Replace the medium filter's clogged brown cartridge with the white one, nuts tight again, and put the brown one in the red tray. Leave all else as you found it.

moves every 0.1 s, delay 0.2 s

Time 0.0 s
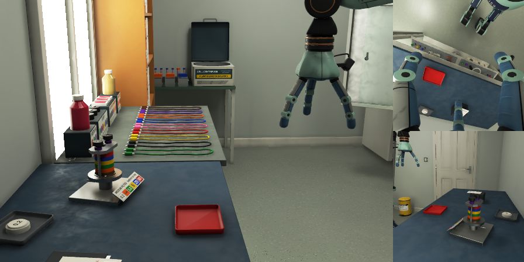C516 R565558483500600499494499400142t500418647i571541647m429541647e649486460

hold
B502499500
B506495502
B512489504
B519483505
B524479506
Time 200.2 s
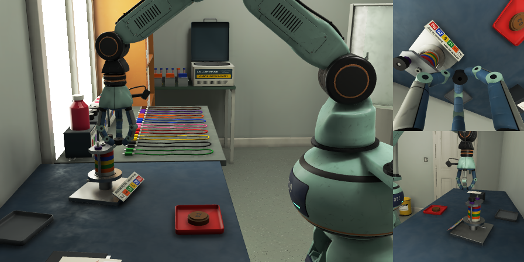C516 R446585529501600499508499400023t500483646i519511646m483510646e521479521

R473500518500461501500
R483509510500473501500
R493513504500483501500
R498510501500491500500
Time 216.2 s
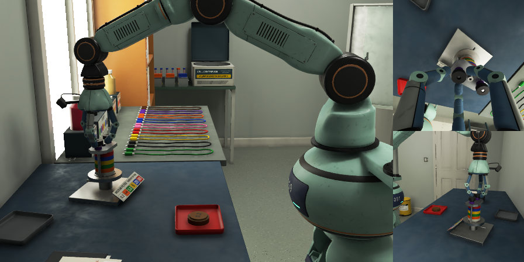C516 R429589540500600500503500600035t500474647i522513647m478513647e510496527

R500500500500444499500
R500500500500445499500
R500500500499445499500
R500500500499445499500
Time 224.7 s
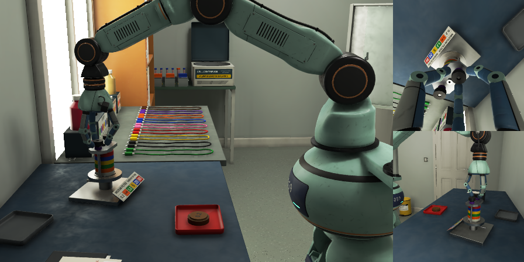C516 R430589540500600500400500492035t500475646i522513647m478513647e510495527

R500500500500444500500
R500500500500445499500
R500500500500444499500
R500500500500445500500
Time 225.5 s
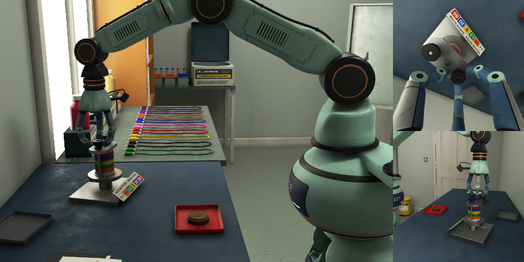C516 R430589540500600500518500402035t500475646i522513647m478513647e510495527

R500500500499448500500
R500500500500468500500
hold
hold
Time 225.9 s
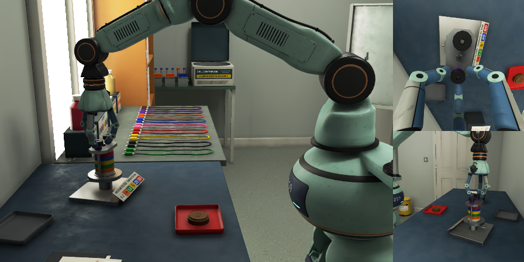C516 R430589540500600500580500440035t500475646i522513647m478513647e510496527

R500500500500500500500
hold
Rt500505500i495497500m505497500
hold
Rm505497500
Rt500499500i495497500m505497500
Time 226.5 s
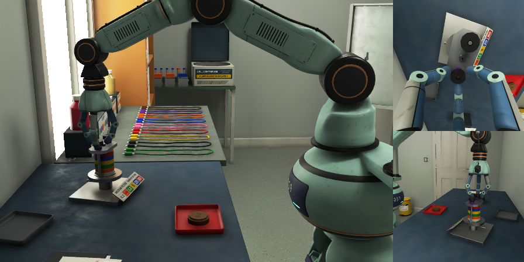C516 R430589540500600500589500455034t500475646i522512647m478512647e510496527

R500500500t500501499i498499499m502499499
Rt500506497i492496496m507496496
Rt500512496i487493493m513493493
Rt500514495i483491491m517490491
R500499500500504500500t500513495i484491491
R500499500500525500500m516490491
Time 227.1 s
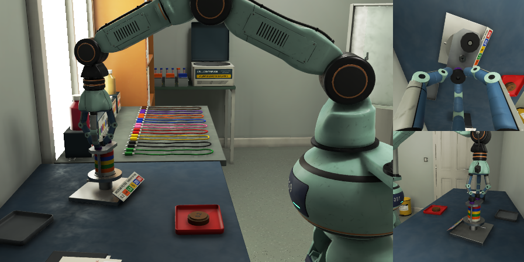C516 R430590540500600500589500455024t500479646i517510646m483510646e510496527

R500500500500547500500
R500500500501556500500
R500499499501559500500
R500499499500559501500
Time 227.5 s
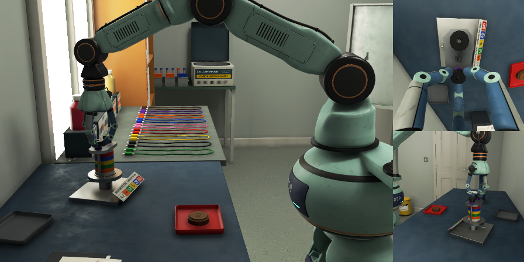C516 R429590540500600500575500434023t500480646i517509646m484510646e510496527

R500500500500558501500
R500500500500560500500
R499499500500559500500
R499499500500559501500
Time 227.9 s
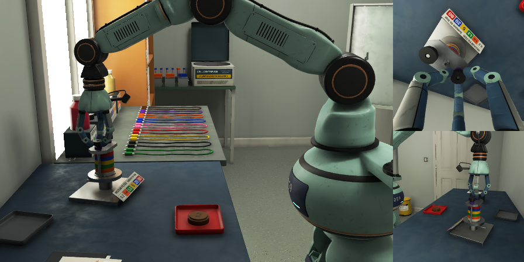C516 R429590540500600500486500401023t500480646i517509646m484510646e510496527

R500500500500558501500i483493491m515489491
R500500500500559500500
R500499500500558500500
R500499501501559500500
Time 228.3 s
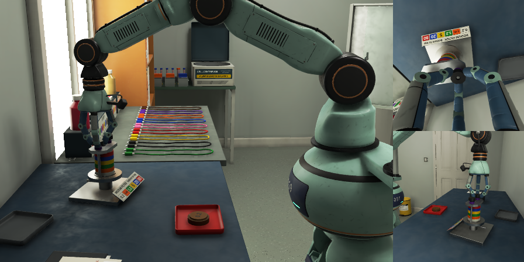C516 R429590540500600500414500449023t500480646i517509646m484510646e510496527

R500500501501558501500
R500500501500560501500
R500499501500559501500
R500499500500558500500
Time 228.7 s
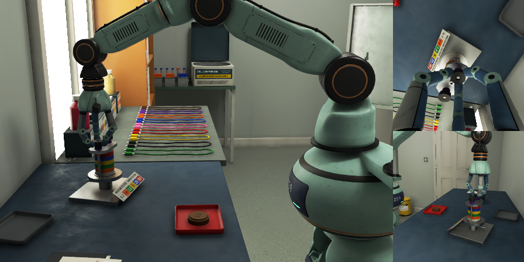C516 R429590540500600501406500535023t500480646i517509646m483509646e510496527

R500500500500559501500
R500500500501559501500
R501499500501559500500
R501500500500559500500
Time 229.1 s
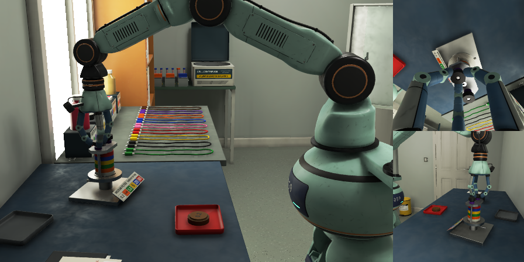C516 R429590541500600500468500595023t500480646i517509646m483509646e510496527

R501500500500559501500
R501499500501559501500
R500499500501557500500
R500500500500548500500i484494492
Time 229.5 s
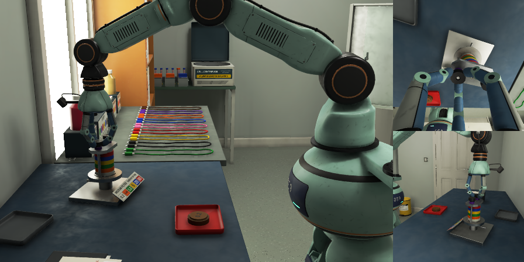C516 R429590541500600500553500585023t500480646i517509646m483509646e510496527

R500499500500536501500
R500499500501520500500
hold
Rt500510496i486494494m513491493
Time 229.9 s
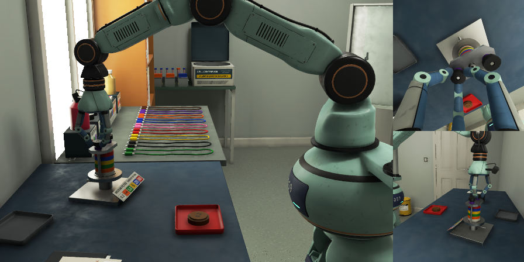C516 R429590541500600500596500529023t500480646i517509646m483509646e510496527

Rt500508496i489496495m511492494
Rt500506498i492497497m508494496
R500500500500499500500t500502499i497499499m503498499
R500500500500498500500t500499500i501500500m499500500
R500500500500497500500t500497500i503501500m498501500
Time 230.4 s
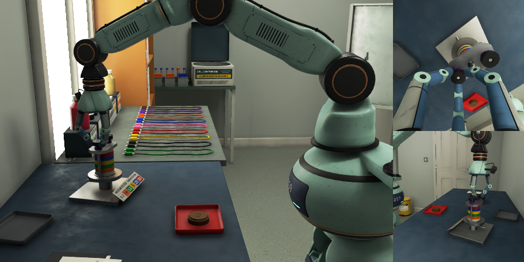C516 R429590541501600501597499523024t500480646i517510646m483510647e510496527

R500500500500495500500t500496500i504502500m497502500
R501500500500487500500
R501500500500476500500m497502500
R500500500499461500500
